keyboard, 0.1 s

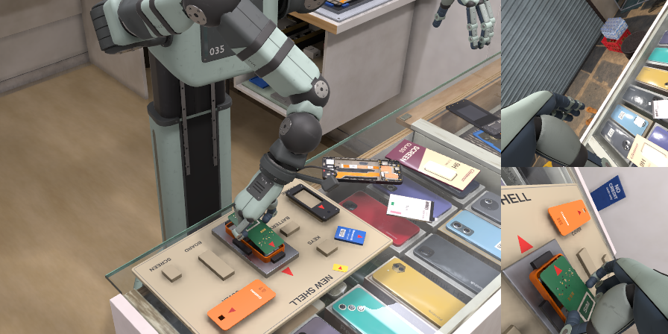R 8 773 832, -7 97 22, -73 9 -67, 24, tips 14 14 91, 13 64 91, 5 38 54, -8 35 48. L 373 501 1060, 0 100 0, -50 0 87, 81, tips 13 10 103, 18 -89 104, 3 -89 105, -11 -90 102. Base. Camera 818, 0 61 80, 100 0 0

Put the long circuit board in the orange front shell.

R> x16
